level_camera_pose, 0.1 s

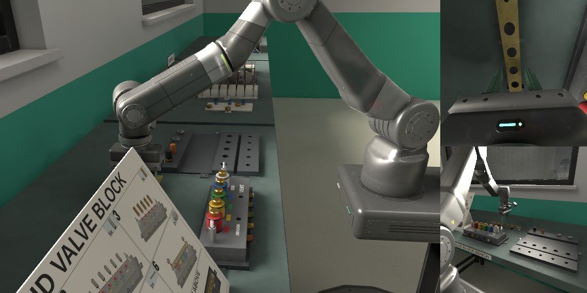R -187 448 764, 0 100 0, 99 0 -10, 48. Base. Camera 1316, 0 40 92, 100 1 0
R453612441500600500599500490048 B500500500

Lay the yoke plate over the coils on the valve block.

R454614441500600500599500490048
